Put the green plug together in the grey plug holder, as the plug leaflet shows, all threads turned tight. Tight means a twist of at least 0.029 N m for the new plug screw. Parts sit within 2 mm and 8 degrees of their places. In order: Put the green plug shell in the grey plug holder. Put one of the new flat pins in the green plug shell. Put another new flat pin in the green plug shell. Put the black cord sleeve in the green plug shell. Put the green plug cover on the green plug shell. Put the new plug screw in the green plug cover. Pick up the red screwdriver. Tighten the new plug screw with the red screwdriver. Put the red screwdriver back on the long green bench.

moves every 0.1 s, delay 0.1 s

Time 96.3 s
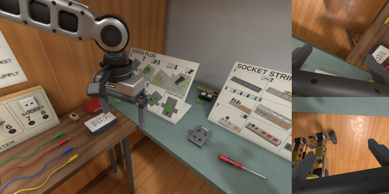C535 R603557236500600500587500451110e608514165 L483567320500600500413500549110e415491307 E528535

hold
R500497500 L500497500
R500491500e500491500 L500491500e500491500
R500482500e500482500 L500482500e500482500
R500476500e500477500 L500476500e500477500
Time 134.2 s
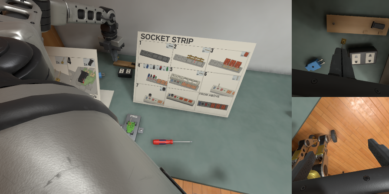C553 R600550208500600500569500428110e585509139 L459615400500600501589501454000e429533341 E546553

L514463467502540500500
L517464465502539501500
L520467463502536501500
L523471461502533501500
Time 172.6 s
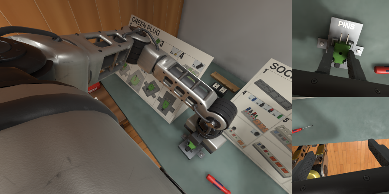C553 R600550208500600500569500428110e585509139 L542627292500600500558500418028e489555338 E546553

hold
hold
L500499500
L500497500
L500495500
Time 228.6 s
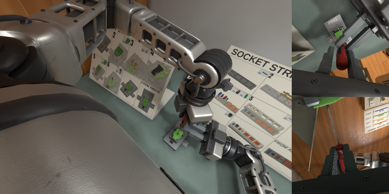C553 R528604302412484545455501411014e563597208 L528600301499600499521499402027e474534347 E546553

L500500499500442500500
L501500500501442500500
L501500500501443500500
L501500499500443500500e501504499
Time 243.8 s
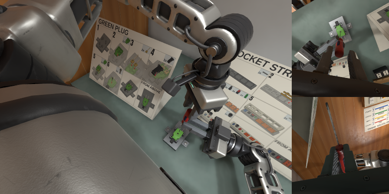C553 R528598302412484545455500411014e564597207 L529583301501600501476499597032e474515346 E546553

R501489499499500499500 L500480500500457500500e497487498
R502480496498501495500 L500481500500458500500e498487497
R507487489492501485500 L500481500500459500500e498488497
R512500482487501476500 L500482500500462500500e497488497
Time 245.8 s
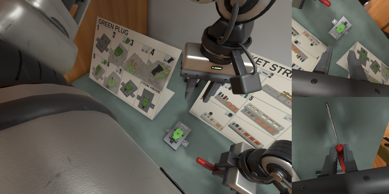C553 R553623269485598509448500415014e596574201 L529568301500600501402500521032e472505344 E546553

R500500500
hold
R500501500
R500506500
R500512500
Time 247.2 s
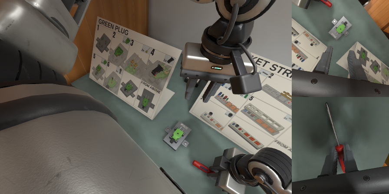C553 R553631269485598510447500415014e594576200 L529568301500600501402500521032e472505344 E546553

R500499500
R500493500
R500486500
R500478500
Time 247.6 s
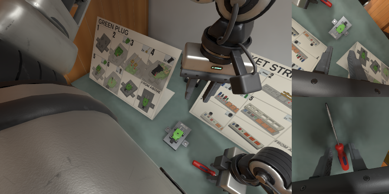C553 R553629269485598510447500415034e594576200 L529568301500600501402500521032e472505344 E546553

R500472500
R500463500
R500457500
R500462500
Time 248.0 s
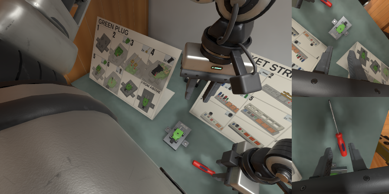C553 R553616269485598510447500415034e597573202 L529568301500600501402500521032e472505344 E546553

R500472500
R500486500
R500496500
hold
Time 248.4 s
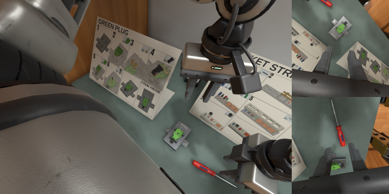C553 R553606269485598510447500415034e600568205 L529568301500600501402500521032e472505344 E546553

R500500500
hold
hold
hold
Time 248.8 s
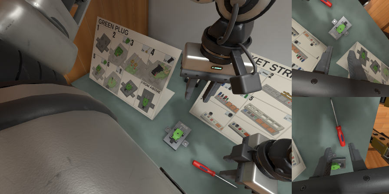C553 R553606269485598510447500415034e600568205 L529568301500600501402500521032e472505344 E546553

hold
hold
hold
hold
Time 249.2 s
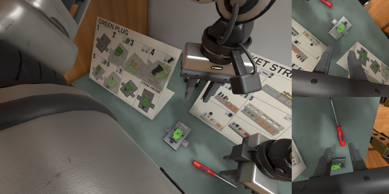C553 R553606269485598510447500415034e600568205 L529568301500600501402500521032e472505344 E546553

done
